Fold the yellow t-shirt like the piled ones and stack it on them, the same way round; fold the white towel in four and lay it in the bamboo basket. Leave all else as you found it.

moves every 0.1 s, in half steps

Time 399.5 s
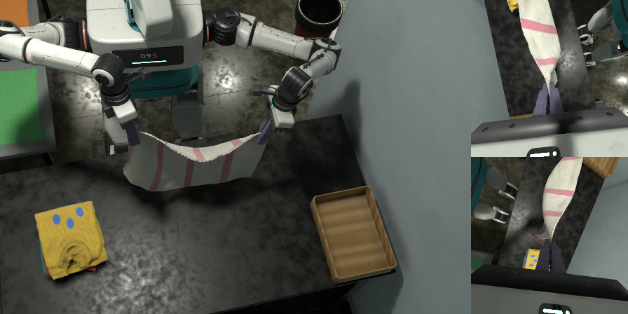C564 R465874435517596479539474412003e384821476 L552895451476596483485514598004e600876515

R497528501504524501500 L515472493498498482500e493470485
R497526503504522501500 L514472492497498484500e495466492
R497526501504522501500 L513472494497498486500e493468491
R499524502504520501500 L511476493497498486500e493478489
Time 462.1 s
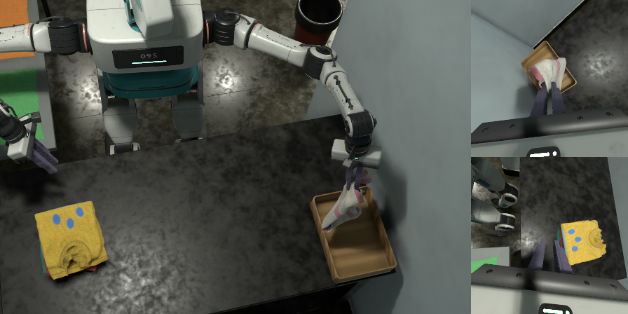C564 R400930440543589485504481402021e329881512 L620902419516595474407523528011e594869503

L504500495502536488500
L504498495502534488500
L505498493502534490490
L507500494502532490500e502494505
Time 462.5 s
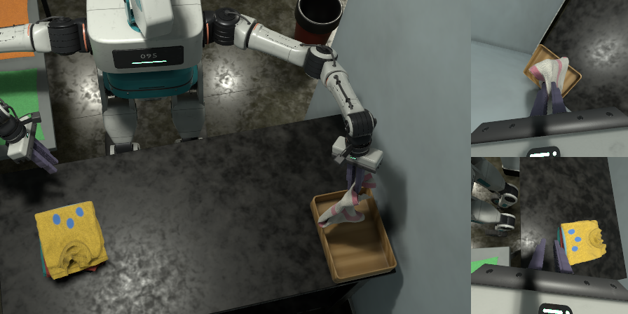C564 R400930440543589485504481402021e329881512 L621902418516594471420529552010e595869504

L507500494502532488500
L507498492500532487500
L509502488499534487500
L510502485495534485500
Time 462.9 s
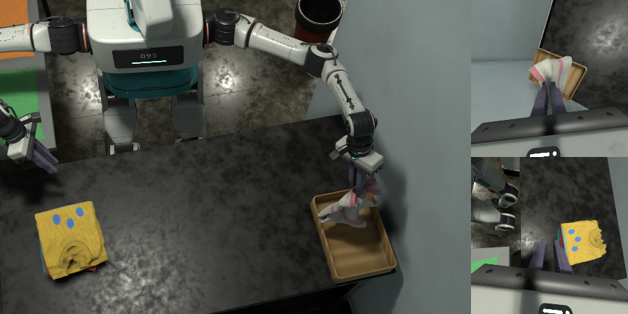C564 R400930440543589485504481402021e329881512 L623903415518593467438537569010e595869505

L512502479494534483500
L515502476492534482500
L516502474489532483500
L517504472487528482500
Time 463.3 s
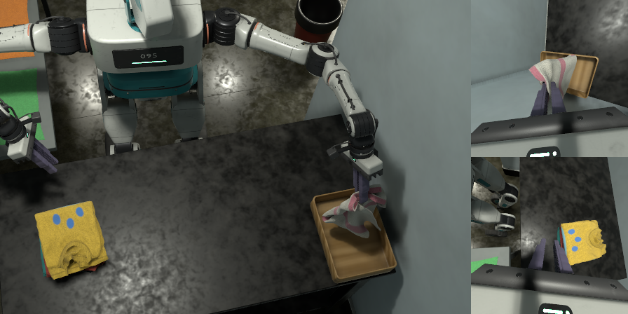C564 R400930440543589485504481402021e329881512 L626903411520589458458546578010e596871507

L515504471485524482500
L515504471485520484500
L515504471486516486500
L513506471485512488500
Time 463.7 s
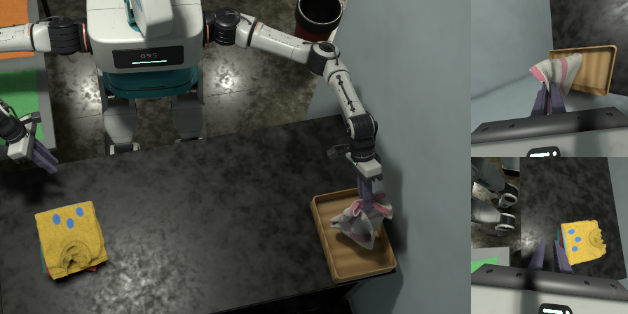C564 R400930440543589485504481402021e329881512 L629905404523580445478559577009e598874510

L513506471485510490500
L513506471484508492500
L514508469484506492500
L512512468484504492500
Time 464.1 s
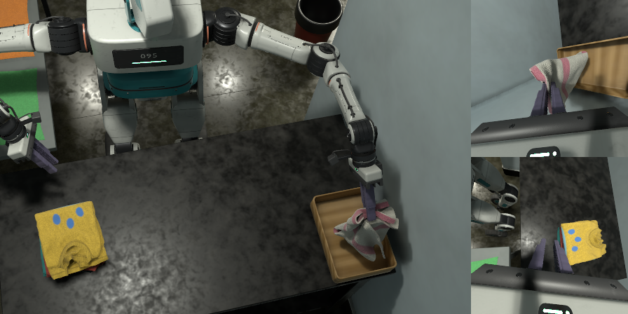C564 R400930440543589485504481402021e329881512 L632907397524572435486569571009e598877512

L511514470484502492500
L511512470484504492500
L511512470484504492500
L511512470483502494500
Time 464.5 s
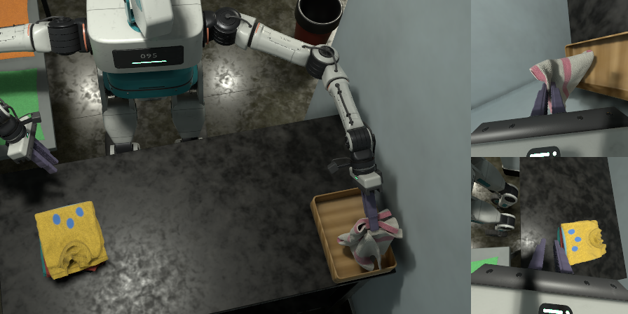C564 R400930440543589485504481402021e329881512 L635910390526562426491577563009e599880512

L509512471485500494500
L507510475487500495500e500502496
L506508485e499500497
L503500497496500499500
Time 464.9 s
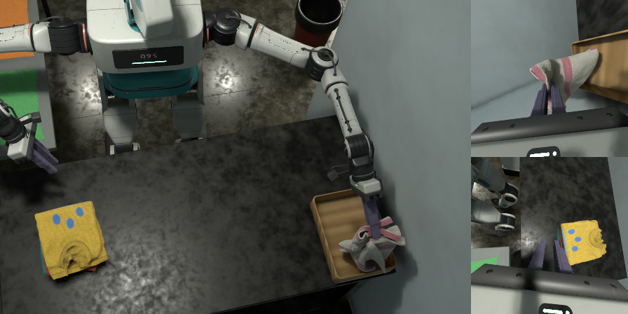C564 R400930440543589485504481402021e329881512 L636912386528556422493582557009e598881511

L500498500
L500498500
hold
hold
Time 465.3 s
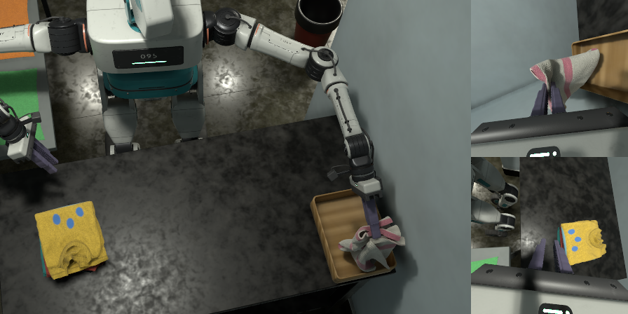C564 R400930440543589485504481402021e329881512 L636912386528556422493582557009e598881511

hold
hold
hold
hold
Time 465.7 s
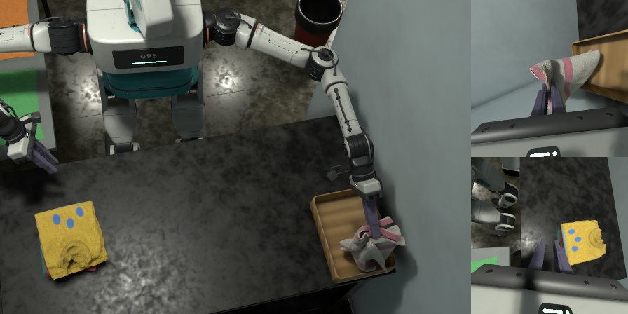C564 R400930440543589485504481402021e329881512 L636912386528556422493582557009e598881511

hold
hold
hold
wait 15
L501500498497498501500
